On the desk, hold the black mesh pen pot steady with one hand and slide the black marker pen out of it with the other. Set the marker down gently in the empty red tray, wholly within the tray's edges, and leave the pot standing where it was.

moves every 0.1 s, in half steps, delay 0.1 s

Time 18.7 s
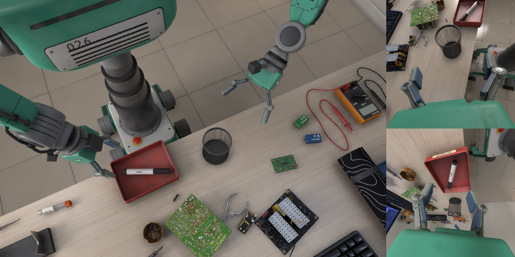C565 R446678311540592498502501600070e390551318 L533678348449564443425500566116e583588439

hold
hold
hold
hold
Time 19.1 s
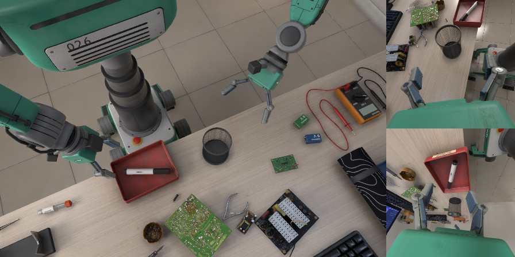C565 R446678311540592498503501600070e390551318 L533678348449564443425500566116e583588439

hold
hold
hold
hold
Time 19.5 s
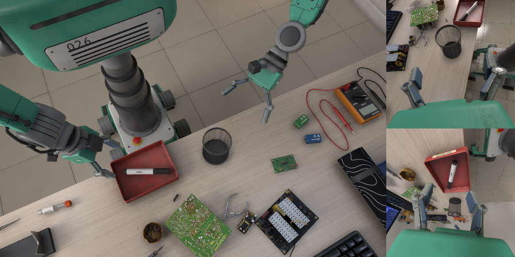C565 R446678311540592498503501600070e390551318 L533678348449564443425500566116e583588439

hold
hold
hold
hold
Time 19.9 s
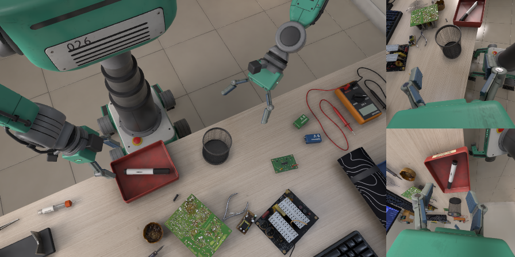C565 R446678311540592498503501600070e390551318 L533678348449564443425500566116e583588439

done
